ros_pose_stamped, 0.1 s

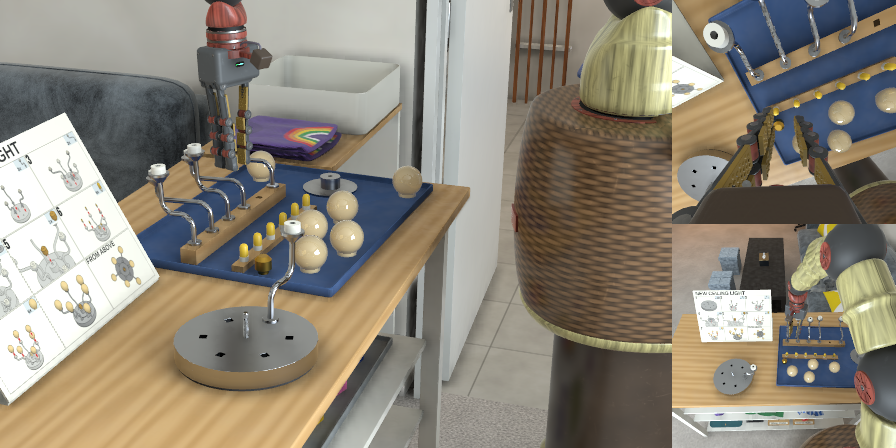R 654 -56 1047, -4 4 -100, -64 -76 0, 26. Base. Camera 436 1673 1602, 3 -93 -36, -100 -3 0
pose: {position: {x: 0.6545, y: -0.0556, z: 1.0472}, orientation: {x: -0.939, y: 0.343, z: 0.026, w: 0.010}}
gripper: {position: 0.0260}
base: {forward: 0.0000, left: 0.0000, turn_left: 0.000}

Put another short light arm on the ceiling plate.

pose: {position: {x: 0.6704, y: -0.1120, z: 1.0321}, orientation: {x: -0.969, y: 0.247, z: 0.028, w: 0.007}}
base: {forward: 0.0001, left: 0.0000, turn_left: 0.000}
